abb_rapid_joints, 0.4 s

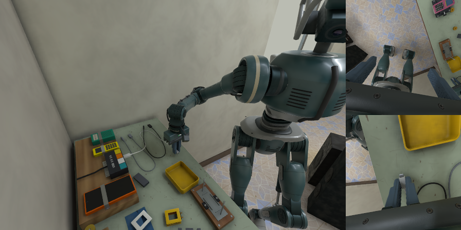R joints -53 29 56 130 57 -101 -60, 131 -483 817, 0 0 -100, 71 -70 0, 11. L joints 129 14 -90 91 -52 98 -100, 353 -4 1187, 0 0 -100, 0 -100 0, 110. Torso joints 373. Base. Camera 686 -413 1343, -85 -13 -51, -16 99 0
T_ROB_R: MoveAbsJ [-52.6,29.0,55.9,130.1,56.9,-100.9,-59.7], vmax, fine, tool0;
T_ROB_R: g_MoveTo 10.7;
T_ROB_L: MoveAbsJ [129.0,13.9,-89.7,91.3,-51.7,98.1,-99.7], vmax, fine, tool0;
T_ROB_L: g_MoveTo 110.0;
Set_torso [372.9];
Set_base [0.0,0.0,0.0];

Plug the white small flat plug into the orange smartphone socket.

T_ROB_R: MoveAbsJ [-45.7,44.1,56.9,121.8,64.6,-106.2,-21.5], vmax, fine, tool0;
T_ROB_R: g_MoveTo 0.0;
T_ROB_L: MoveAbsJ [129.0,14.0,-89.7,91.3,-51.6,98.1,-99.7], vmax, fine, tool0;
Set_base [0.1,-0.2,0.0];
